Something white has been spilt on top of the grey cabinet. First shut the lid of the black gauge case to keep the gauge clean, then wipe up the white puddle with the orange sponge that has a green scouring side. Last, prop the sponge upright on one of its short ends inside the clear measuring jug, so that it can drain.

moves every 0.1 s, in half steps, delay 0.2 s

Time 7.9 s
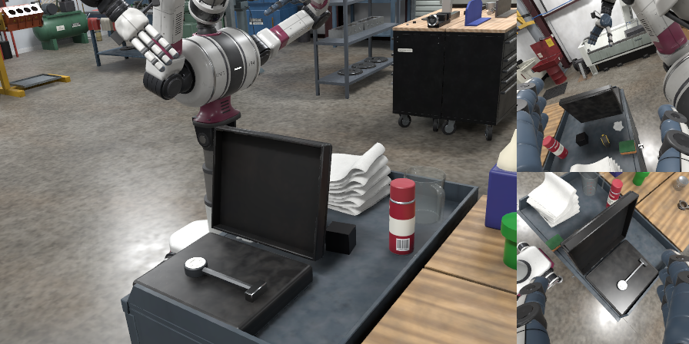C523 R436561589561579497520481404126t500425645i523574647m500574647r477574647e435514662 L516545714448520417428542555126t500576645i523426647m500426647r477426647e551571832

hold
Re491496505
Re474492511
Rt500501500i500499500m500499500r500499500e463488515
R506512512504504500500t500509500i500491500m500491500r500491500
R517532529513512500500t500512500i500488500m500488500r500488500
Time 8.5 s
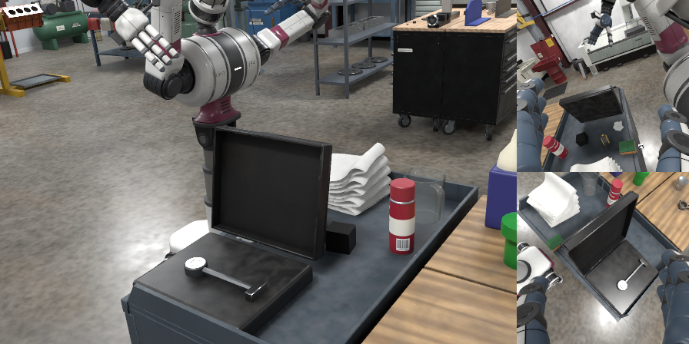C523 R436561589561579497520481404126t500425645i523574647m500574647r477574647e432514664 L516545714448520417428542555126t500576645i523426647m500426647r477426647e551571832

R531554552521520498500t500511499i500489499m500489499r500489499
R542572568529526499500t500508499i500490499m500490499r500490499
R545584580533530499500t500507500i500489500m500489500r500489500
R546588582535532498500t500506500i500495500m500495500r500495500
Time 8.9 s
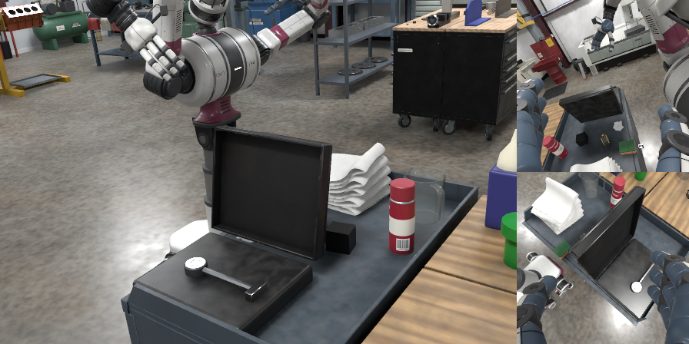C523 R441569597562578500509493401106t500437645i523561647m500561647r477561647e433513669 L516545714448520417428542555126t500576645i523426647m500426647r477426647e551571832

R546586582537530497500t500507500i500495500m500495500r500495500e560518534
R545586580538530499500t500502500i500499500m500499500r500499500e555520528
R545586558531526500500t500504501i500494500m500494500r500494500e539516511
R544586525524522499500t500501499i500499500m500499500r500499500e532516479
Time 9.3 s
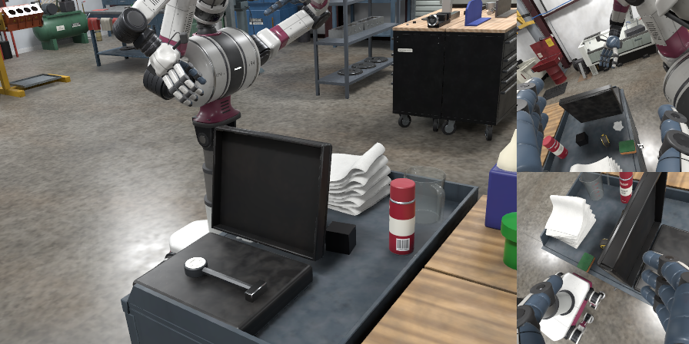C523 R451588614565576505486518403091t500444645i523553646m500553646r477553646e445515677 L516545714448520417428542555126t500576645i523426647m500426647r477426647e551571832

R536574495518516500500t500503500i500498500m500498500r500498500e527518457
R526554480512508501500t500514499i500494500m500494500r500494500e519516454
R514530484504504500500t500502500i500501500m500501500r500501500e510512470
hold
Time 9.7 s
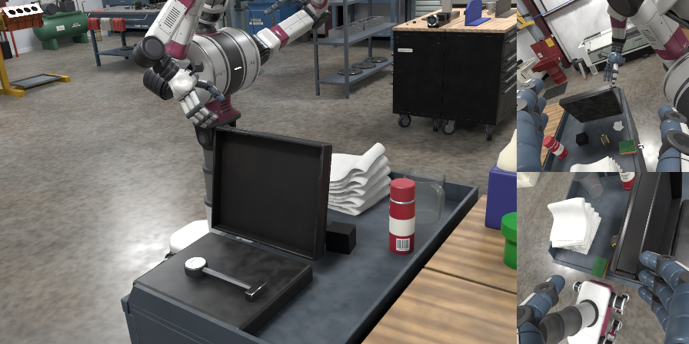C523 R460605619566575509473535410086t500446645i523550647m500550647r477550647e453519675 L516545714449520417428542555126t500576645i523426647m500426647r477426647e551571832

R500500500
hold
hold
hold
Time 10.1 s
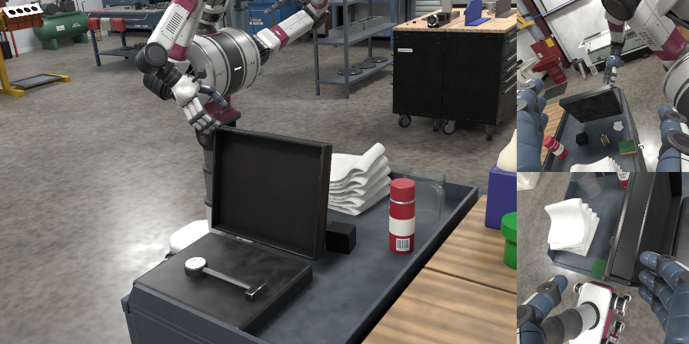C523 R461607617566574509472535411084t500448645i523550647m500550647r477550647e454520671 L516545714448520417428542555126t500576645i523426647m500426647r477426647e551571832

R505514493
R514528484
R521542471
R521550462
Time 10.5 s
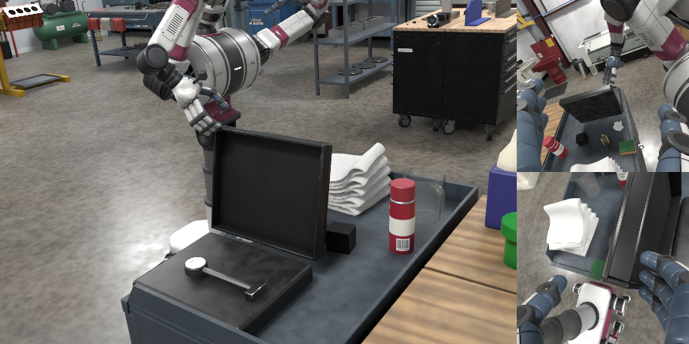C523 R462609616566575509472535411085t500448645i523551647m500551647r477551647e455521670 L516545714448520417428543555126t500576645i523426647m500426647r477426647e551571832

R508548449501508497500e506526432
R487538435503516496500e495524424
R460524422504524495500e474518423
R441516411504532494500t500506500e459514424
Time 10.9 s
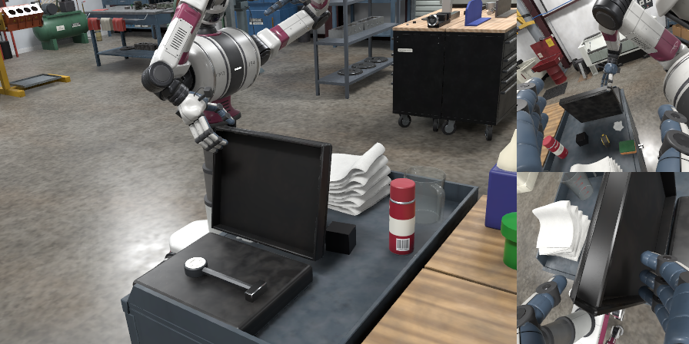C523 R465618607567574507469537412086t500446645i523551647m500551647r477551647e456525658 L516545714449520417428542555126t500576645i523426647m500426647r477426647e551571832

R433522404504536494500t500515502e455520424
R434534401504538495500t500524504e455526424
R439550403505540497500t500533506e458534427
R444562403506542499500t500543508e464540431
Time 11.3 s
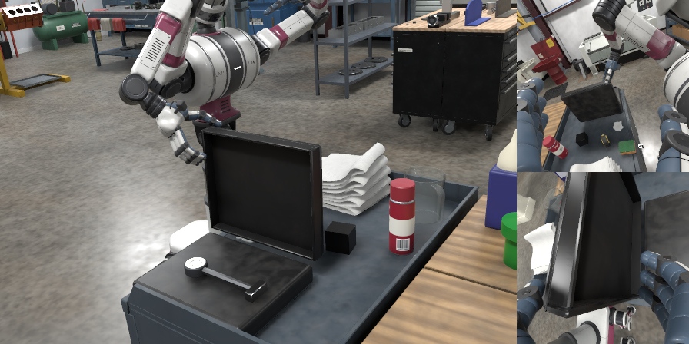C523 R452620591573568498456545423112t500421638i523551647m500551647r477551647e447528642 L516545715449520417428543555126t500576645i523426647m500426647r477426647e551571832

R446578404505546502500t500553508e469548435
R452594406506548504500t500560508e476552440
R503508489500500500500t500566507i500503500m500503500r500503500e500500500
R528492515490486507500
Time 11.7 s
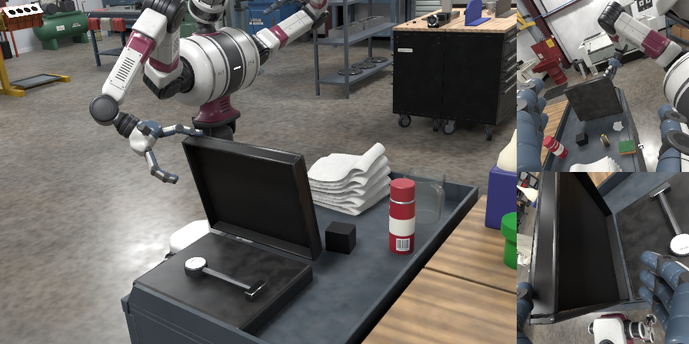C523 R438625574579560488444562445122t500411634i523551647m500551647r477551647e433536625 L515545716449520417428543555126t500576645i523426647m500426647r477426647e551571832

Rt500557502
L502500504
hold
hold
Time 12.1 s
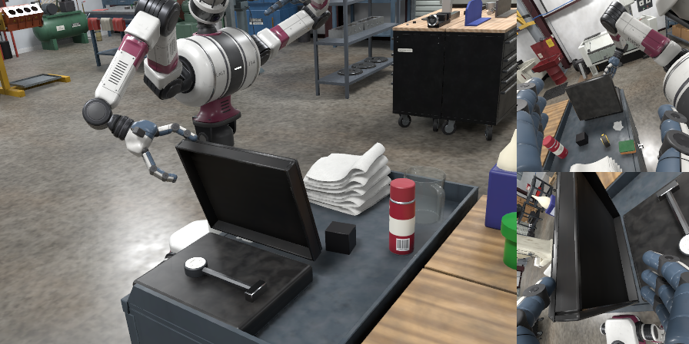C523 R439621574583556493450567445099t500437642i523553647m500553647r477553647e429537623 L516545716448520417428543555126t500576645i523426647m500426647r477426647e551571832

R507528496
Rt500541499
R508526498
R505526497
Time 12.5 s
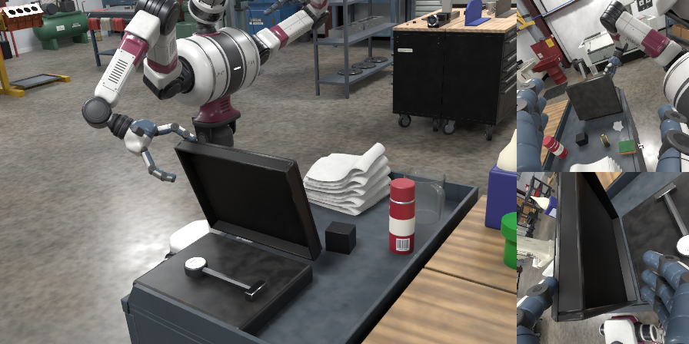C523 R439621574582556492449566445097t500439642i523553647m500553647r477553647e429536623 L516545715448520417428543555126t500576645i523426647m500426647r477426647e551571832

R505524497t500538499
Rt500536499
R508524498t500534500
R508524498
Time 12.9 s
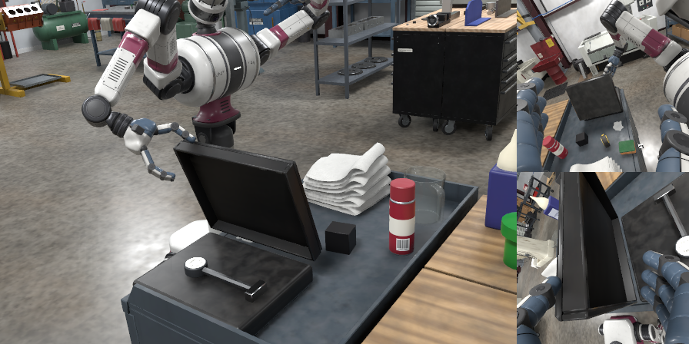C523 R439620573582557492449566445093t500443643i523553647m500553647r477553647e429536624 L516545715448520417428543555126t500576645i523426647m500426647r477426647e551571832

R507522496t500531500
R508520498t500529500
R509510500t500528501
R513502504t500526501
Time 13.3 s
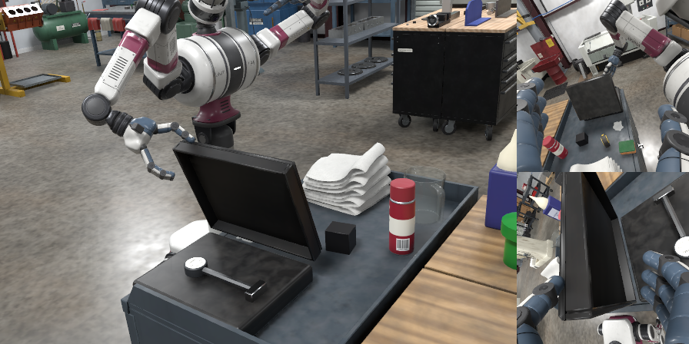C523 R438620573582557491449565444090t500446644i523553647m500553647r477553647e430535624 L516545715448520417428543555126t500576645i523426647m500426647r477426647e551571832

R523502519489500514500t500523501
R531506529489500517500t500518500
R525514523t500514501
Rt500512501e531500511
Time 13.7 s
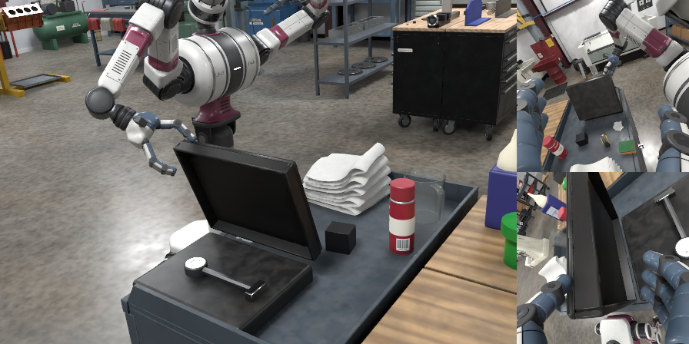C523 R440617576580560490447562442081t500454646i523553647m500553647r477553647e432532628 L516545714448520417428543555126t500576645i523426647m500426647r477426647e551571832

Rt500511501
R506520495t500510501
R507512496t500510501
R506494495t500509501
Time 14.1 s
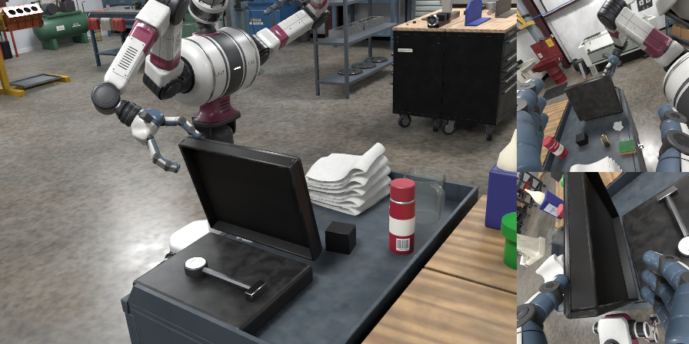C523 R442617578579561489446560441086t500450646i523553647m500553647r477553647e435531631 L516545714448520417428543555126t500576645i523426647m500426647r477426647e551571832

R507482496t500508500
R513484509t500504500
R518492522t500497499
R522500529t500490499e526492525
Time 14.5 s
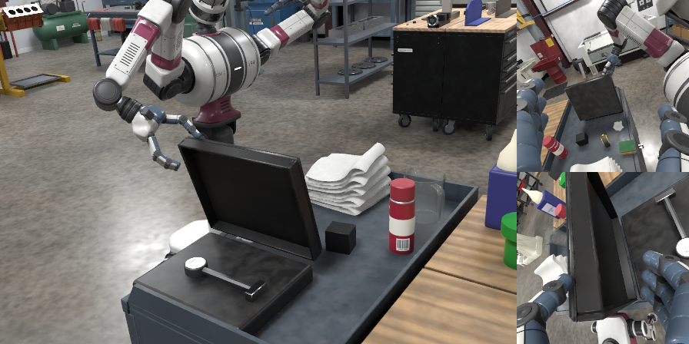C523 R443615578577563489444558441080t500456647i523553647m500553647r477553647e436530633 L516545714448520417428542555126t500576645i523426647m500426647r477426647e551571832

R521506528t500489498e523496519
hold
R503500505t500495499
R498500501
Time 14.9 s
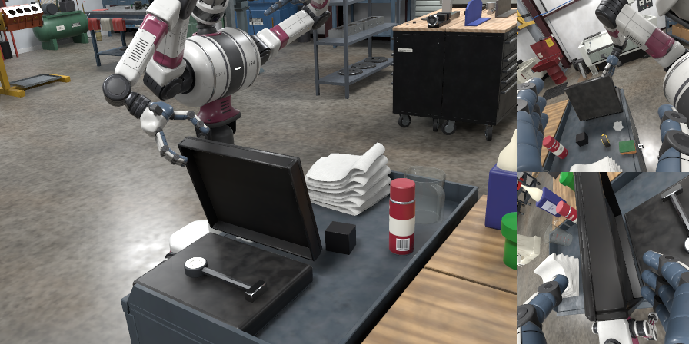C523 R447615583576564488443557441088t500448646i523553647m500553647r477553647e441528638 L516545714448520417428542555126t500576645i523426647m500426647r477426647e551571832

hold
hold
R502514499494500505500
R504526498488500511500
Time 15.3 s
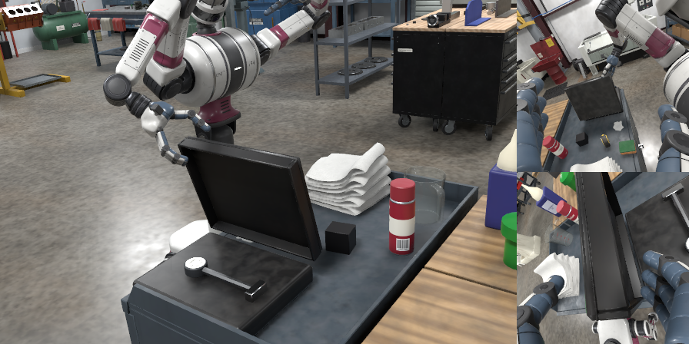C523 R447615583576564488443557441091t500445645i523553647m500553647r477553647e441528638 L516545714448520417428542555126t500576645i523426647m500426647r477426647e551571832

R508540498481498519500
R507550496478498523500e544518507
R499552485484498517500e529524487
R485548472494500510500e504530464
